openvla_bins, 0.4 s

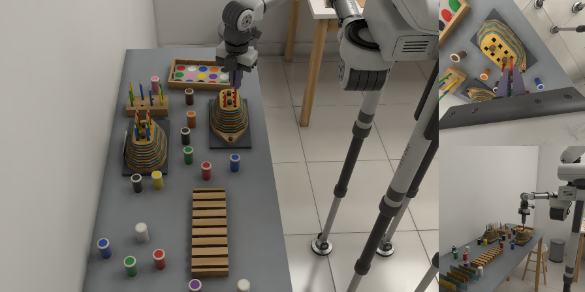R 48 -187 1357, 0 69 72, 88 35 -33, 6. Base. Camera 1032, 0 -69 -72

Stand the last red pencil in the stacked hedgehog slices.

128 140 141 126 127 129 15 128 128 128
